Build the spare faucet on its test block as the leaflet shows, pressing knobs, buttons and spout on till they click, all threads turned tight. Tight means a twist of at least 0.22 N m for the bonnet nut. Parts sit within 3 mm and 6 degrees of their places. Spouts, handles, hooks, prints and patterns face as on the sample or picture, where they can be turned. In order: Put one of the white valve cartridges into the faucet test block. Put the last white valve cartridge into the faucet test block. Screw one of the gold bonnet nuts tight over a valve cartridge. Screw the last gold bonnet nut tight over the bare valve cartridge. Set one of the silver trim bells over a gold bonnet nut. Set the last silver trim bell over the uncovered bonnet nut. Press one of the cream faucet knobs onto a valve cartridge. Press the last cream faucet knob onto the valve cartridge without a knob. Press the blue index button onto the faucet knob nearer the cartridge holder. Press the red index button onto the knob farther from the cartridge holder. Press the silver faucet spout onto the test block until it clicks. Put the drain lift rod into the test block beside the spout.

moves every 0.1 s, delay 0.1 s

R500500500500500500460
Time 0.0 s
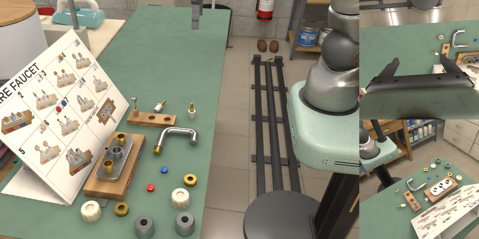C538 R514593490497600498485497401110e583501441

R496502498499498501460
R490504495497494502460
R482515492495488504460
R476530489492482507466
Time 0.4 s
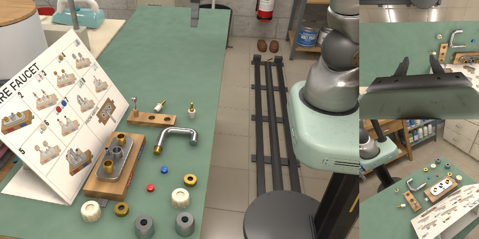C538 R509596488494600493495493400030e579503441

R473540487490477510500
R473544486489473513500
R475547486489471516500
R477549487490471519500
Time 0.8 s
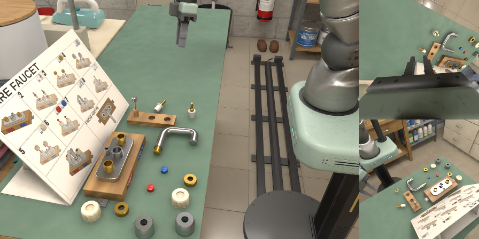C538 R497615482483595473536481409021e563509446

R481550488491472520500
R485550489492473521500
R488549490493476521500
R491547491494479520500
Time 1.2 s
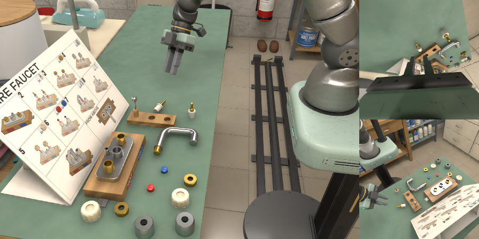C538 R490637477470583453574488433021e549521461

R494539493496484516500
R497528495498490511500e484522518
R499515497499495506500
hold
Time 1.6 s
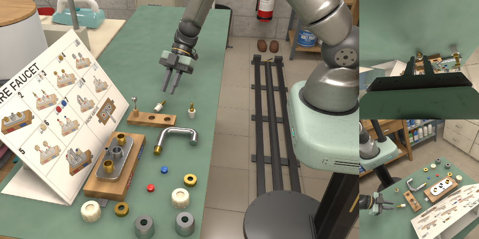C538 R488650475465575444585500447021e542530470

hold
R500500500
R498505497
R496509494
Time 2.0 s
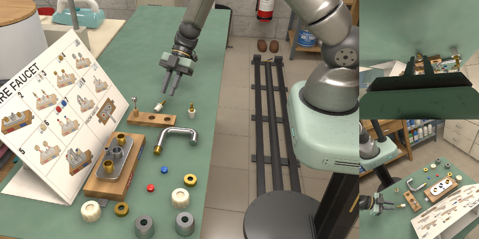C538 R488651474465575444585500447021e542531470

R495511491
R495512491
R495510492
R497507495
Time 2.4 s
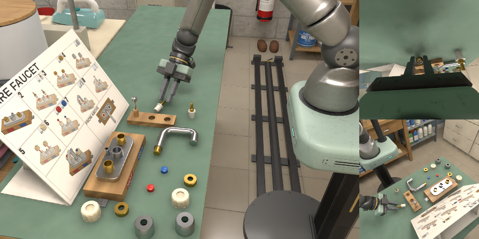C538 R486656470465575444585500447021e539534470

R499504498
R499501500500500500479
hold
hold
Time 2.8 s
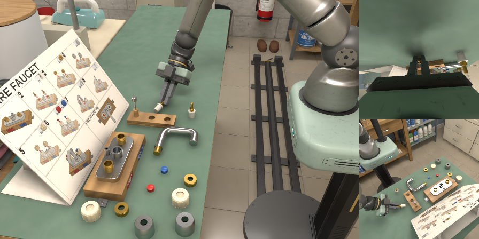C538 R485657470465575444585500447007e538535470

hold
R500498500
R500490500
R500481499501499501500
R497469494509494507500
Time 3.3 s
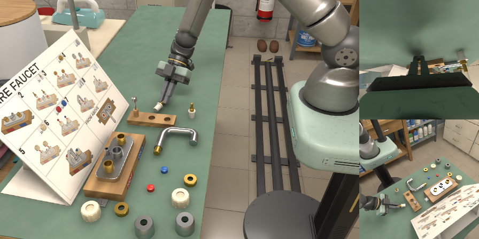C538 R485654470465575444585500447006e541532469

R493461487518489512500
R489464476525484515500
R485472467529481515500
R483481463530481514500
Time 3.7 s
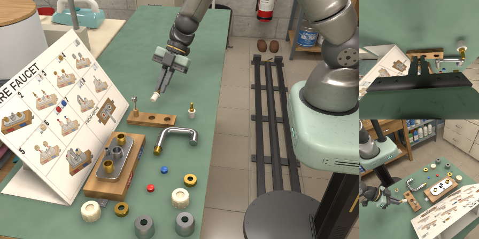C538 R481639462460583461590529469006e553517454

R483486462530480513500
R483490463531480510500
R483491464531480508500
R485493468527483506500
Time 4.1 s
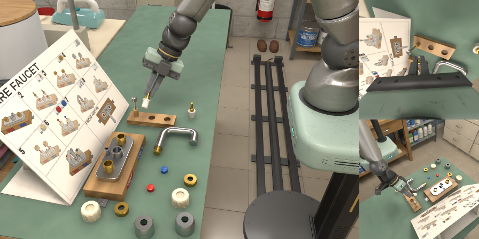C538 R474633446453588488586548516006e558512438

R488494474523486504500
R489494475522487503500e505508444
R489494474521488502500e507513441
R488494475520488501500e509519438
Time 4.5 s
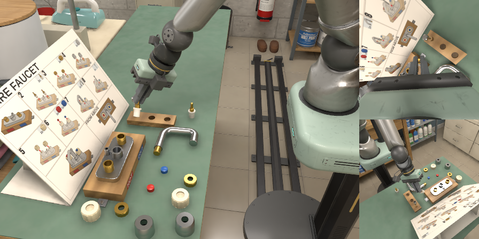C538 R468630434449586508576540551006e560515415

R489494474521488500500e511522440
R488495470523487499500e513530436
R484496463526486498500
R485500465523488498500
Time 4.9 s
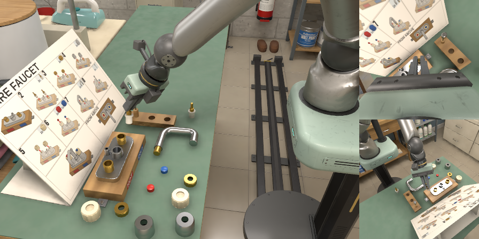C538 R462628422447581526564518575006e565529386

R491505477516492499500
R496507490508495499500
hold
hold
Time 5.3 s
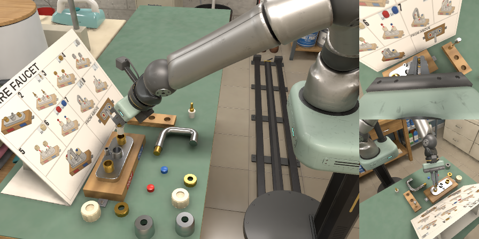C538 R459629413445575536555500583006e567538376

R500500500500500500500
R500500500
R500501500
R500505501501500501500
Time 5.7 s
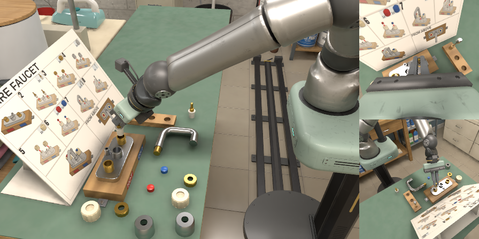C538 R459629413445575536555500583006e567538376

R500508500
R501510499501500500500
R501511500
R500515500
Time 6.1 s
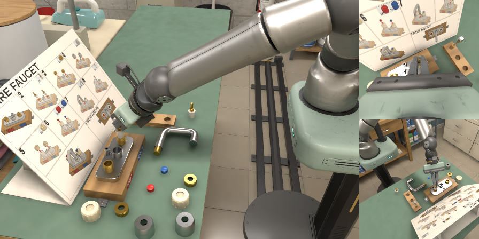C538 R459632413444574538555499583006e566541374

R500519500
R501521500499500497500
R501520500498500497500
R501516500498500497500
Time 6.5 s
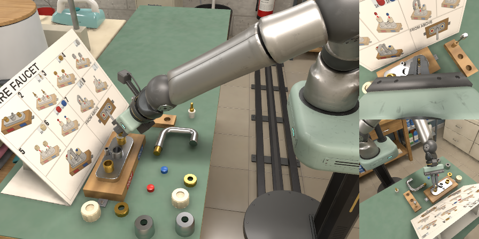C538 R459637413444574538555499583007e565544373

R501515500
R501512500500500497500
R501508500500500498500
R501504500500500499500
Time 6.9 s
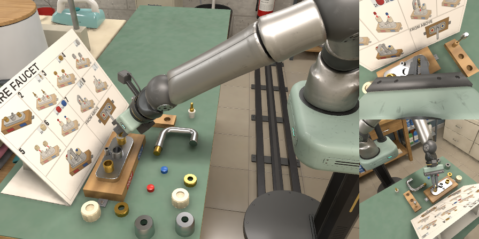C538 R459637413444574537555500583006e565543374

R501501500
R500500500
hold
R501500500500500500500
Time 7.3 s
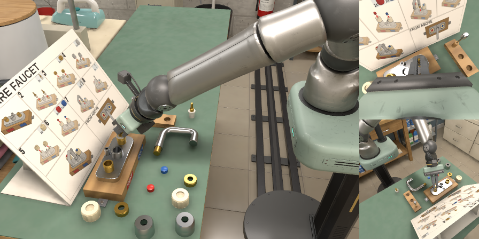C538 R459637413444574537555500583006e565543374

hold
hold
R500500500500500500510
R500500500500500500508
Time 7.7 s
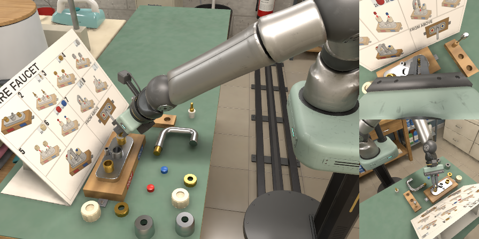C538 R459637413444574537555500583006e565543373

hold
hold
R501498499
R506493496
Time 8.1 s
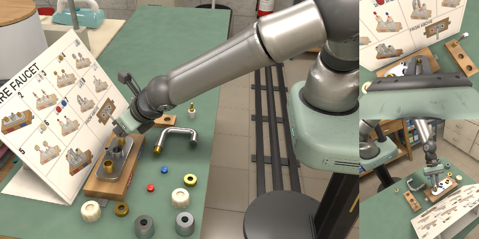C538 R459636413444574537555500583014e565543373

R513487496500500499500
R523484503499497497500
R532486513498494494507
R537493525498491492500
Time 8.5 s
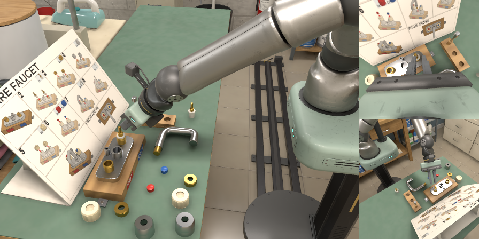C538 R468630414446577533551499586021e572532379

R538499532497489490500
R538503536497488489500
R538504537496487489500
R538505536496487488500
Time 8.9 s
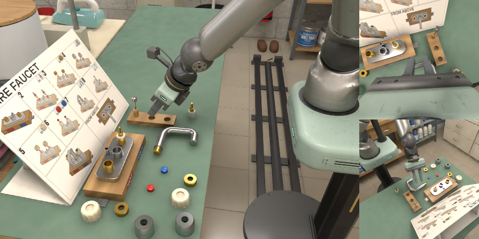C538 R486631429454586520534496594021e572513405

R537504537496487488500
R537504537497487489500e505482562
R537505538497488489500e507488550
R534510535497489490500e503494540
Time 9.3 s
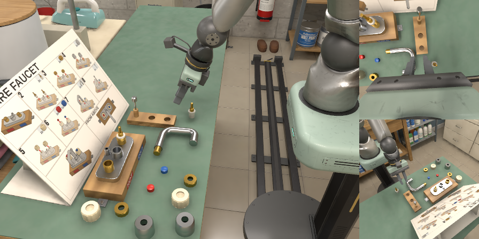C538 R502633445466594508515497599021e575505432

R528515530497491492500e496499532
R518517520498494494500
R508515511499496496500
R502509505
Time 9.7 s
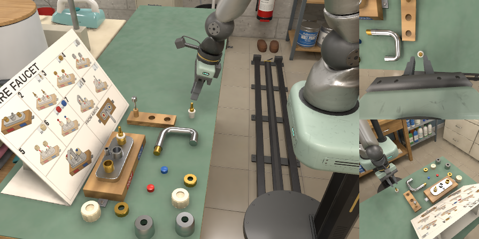C538 R511639454474597501504500600021e572505442

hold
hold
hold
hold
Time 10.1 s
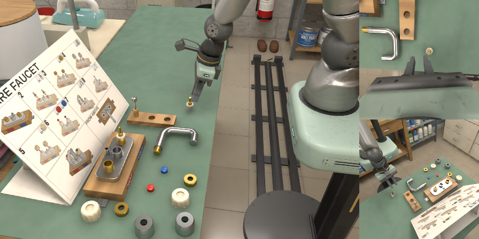C538 R511640454474597501504500600021e571506443

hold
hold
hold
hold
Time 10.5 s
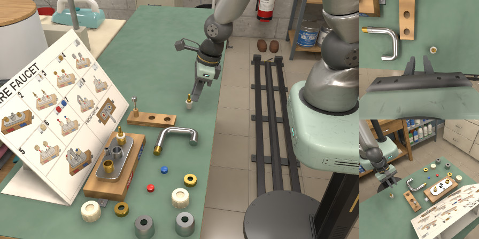C538 R511640455474597501504500600021e571506443

hold
hold
R500496503499495502500
R499492506498489504500
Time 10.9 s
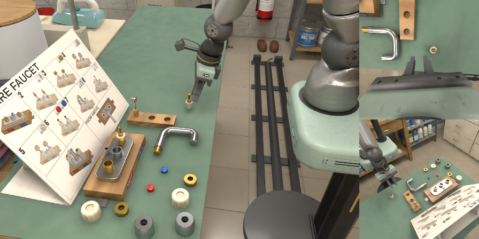C538 R511639455473596500501500600021e572505445

R500492510498486505500
R500496511498485506500e510499530
R500497512497485506500e508501530
R500498513497482506500e508503532
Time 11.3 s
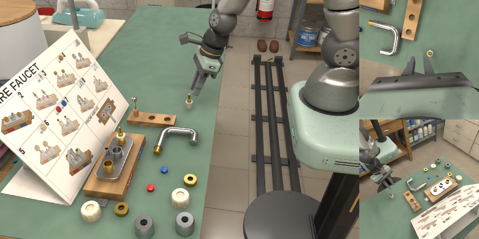C538 R511637459466594490479503598021e577505457

R499499515497479508500e507506535
R499500516496478509500e506508537
R499503517496476510500e504511540
R500506518496474510500
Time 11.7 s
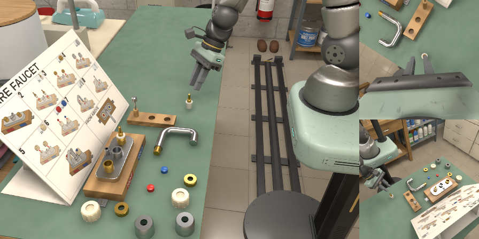C538 R511637466461588473448503585021e579508473

R499508514496478509500
R497510506497485506500
R498508501499492503500
R499503500500497501500
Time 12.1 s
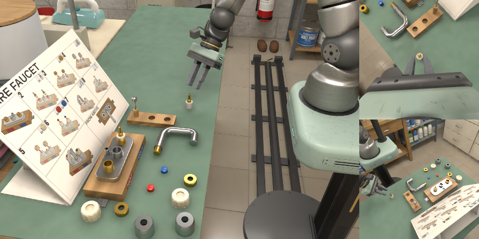C538 R510641470461583459429500570021e578514486

R500500500
hold
hold
R499503498
R497508496
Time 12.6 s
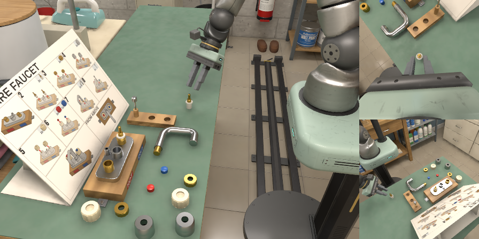C538 R510641470461583460428500570021e577515486

R494512494
R493515494
R494513494
R496509496
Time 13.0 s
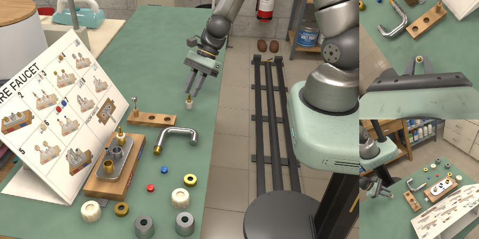C538 R507647467461583459428500570021e574519491

R498504498
hold
R500500500
R500500500500500500479
hold
